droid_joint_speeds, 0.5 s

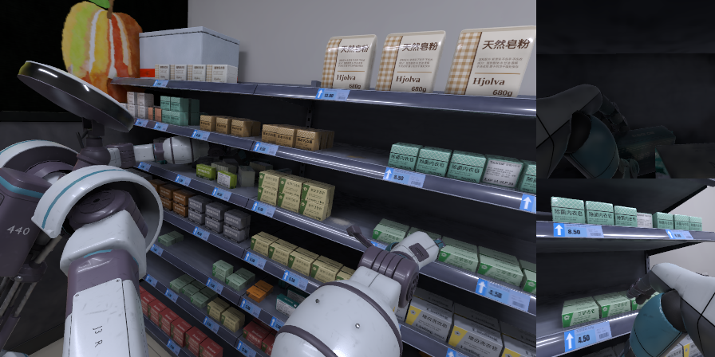R joints -37 58 81 114 81 -27 40, 530 -727 1164, 73 26 -63, 63 -60 49, 119, tips 21 -14 152, 30 130 154, 6 130 155. L joints 115 40 -80 77 48 -26 71, 1045 147 1178, 51 -53 -68, -84 -15 -52, 34, tips 21 -31 153, 30 -89 154, 5 -83 154. Torso joints 421. Base. Camera -184 -778 1501, 80 54 -26, 57 -81 10

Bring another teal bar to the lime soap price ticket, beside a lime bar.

[0.00, 0.00, -0.01, 0.00, 0.00, 0.00, 0.00, 0.00, 0.000, 0.000, 0.000, 0.000, 0.000, 0.000, 0.000, 0.000, 0.000, -0.19, 0.20, 0.27, 0.16, -0.29, 0.12, 0.33, 0.84, 0.000, 0.000, 0.000, 0.000, 0.000, 0.000, 0.000, 0.000, 0.000, 0.002, 0.000, 0.000, 0.000]
